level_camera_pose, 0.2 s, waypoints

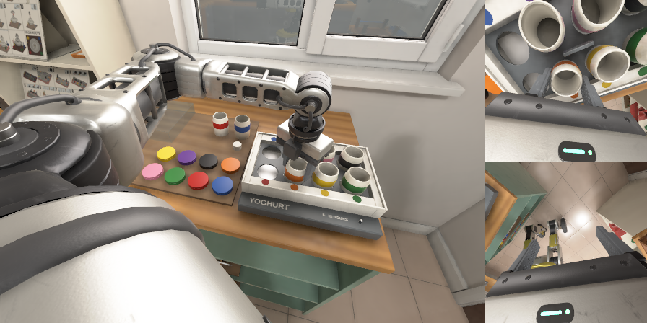R 395 161 -100, 0 100 0, 70 0 -72, 110. L 139 362 334, 9 99 8, 66 0 -75, 55. Base. Head 46 45. Camera 446, 0 71 70, 100 0 0
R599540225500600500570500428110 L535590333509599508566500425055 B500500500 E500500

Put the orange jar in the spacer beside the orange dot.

L535591333509599507566500425064
